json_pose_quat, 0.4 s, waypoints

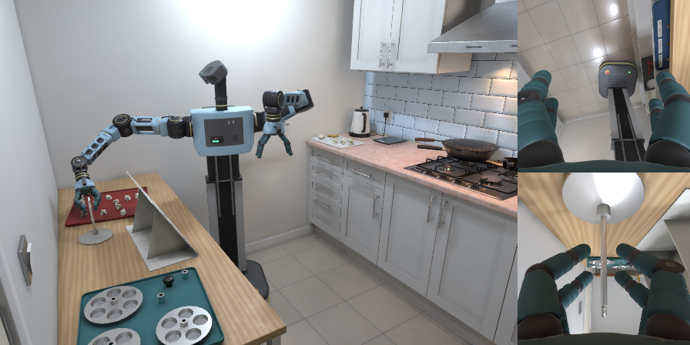R 350 -634 128, 69 25 -68, -34 94 0, 27, tips 19 -22 130, 19 21 130, -19 21 130, -19 -21 130. L 514 161 357, 0 0 -100, 0 -100 0, 112, tips 19 66 131, 19 -66 131, -19 -66 131, -19 66 131. Base. Camera 1876 -170 760, -93 18 -33, 20 98 -3
{"right": {"position": [0.350, -0.634, 0.128], "rotation": [0.397, -0.157, 0.902, 0.068], "gripper": 0.027, "thumb": [0.019, -0.022, 0.130], "index": [0.019, 0.021, 0.130], "middle": [-0.019, 0.021, 0.130], "ring": [-0.019, -0.021, 0.130]}, "left": {"position": [0.514, 0.161, 0.357], "rotation": [0.001, -1.000, 0.000, 0.001], "gripper": 0.112, "thumb": [0.019, 0.066, 0.131], "index": [0.019, -0.066, 0.131], "middle": [-0.019, -0.066, 0.131], "ring": [-0.019, 0.066, 0.131]}, "base": [0.000, 0.000, 0.000]}

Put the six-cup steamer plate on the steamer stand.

{"right": {"position": [0.378, -0.622, 0.260], "rotation": [0.393, -0.205, 0.892, 0.088], "gripper": 0.034, "thumb": [0.019, -0.025, 0.132], "index": [0.019, 0.025, 0.132], "middle": [-0.019, 0.025, 0.131], "ring": [-0.019, -0.025, 0.131]}}
